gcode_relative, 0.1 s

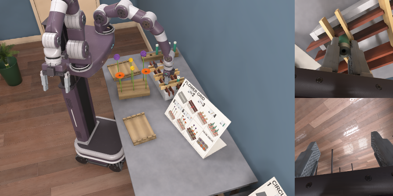R 103 -499 574, 5 -35 -94, 99 14 0, 94. L 504 164 127, -1 -1 -100, 4 100 -1, 21. Base. Camera 737 -1248 1442, -18 67 -72, 97 26 0

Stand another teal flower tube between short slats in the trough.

T2 G91 G1 X0.0 Y-0.6 Z-0.2 A0.0 B0.0 C0.0 S33.7
